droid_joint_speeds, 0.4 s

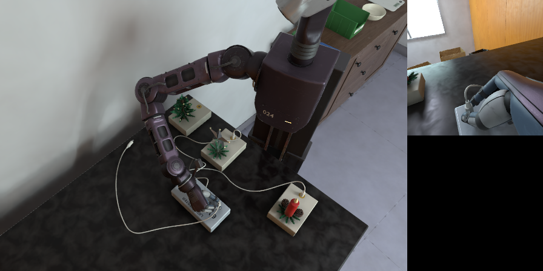R joints 43 58 -85 105 127 -23 -25, 351 -72 1064, -41 62 -67, 81 58 3, 4, tips 15 27 105, 15 49 107, 5 38 54, -8 36 48, -19 35 43. Torso joints 927. Base. Camera 735 93 2071, -50 -28 -82, -50 87 0

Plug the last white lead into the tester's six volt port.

[0.09, 0.05, -0.04, 0.10, -0.06, 0.01, 0.13, 0.81, -0.006, -0.012, -0.002, -0.005, 0.020, -0.006, 0.000, -0.001, 0.014, 0.000, -0.001, 0.006, -0.001, -0.003, 0.008, 0.001, 0.000, 0.000, 0.000]
